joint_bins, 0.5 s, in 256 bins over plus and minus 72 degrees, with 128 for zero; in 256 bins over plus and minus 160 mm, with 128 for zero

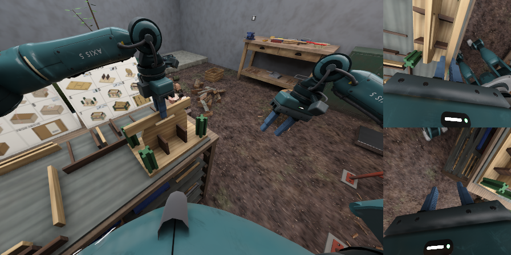R joints 61 71 -45 109 -78 99 -131, 400 -311 184, -1 31 -95, 20 93 30, 46. L joints 102 23 -85 91 -79 98 16, 461 57 237, 1 -1 -100, -80 -60 0, 11. Torso joints 415. Base. Head -6 43. Camera 112 -8 489, 73 -7 -68, -10 -100 0

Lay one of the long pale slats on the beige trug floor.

128 128 128 128 128 128 128 107 119 117 122 123 120 119 131 0 128 128 128 128 128 128
